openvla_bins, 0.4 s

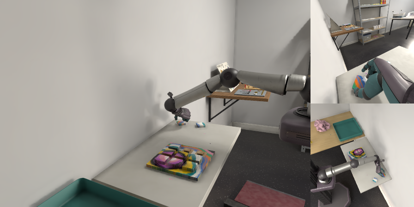R 174 98 1425, -11 55 83, 97 -12 21, 35, tips 15 13 124, 15 81 125, 6 43 74, -10 40 66, -22 39 59. Camera 524, -6 -96 -26

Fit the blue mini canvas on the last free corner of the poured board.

127 140 131 128 128 128 104 128 126 128 128 130 128 128 128 128 128 128 128 128 128 128
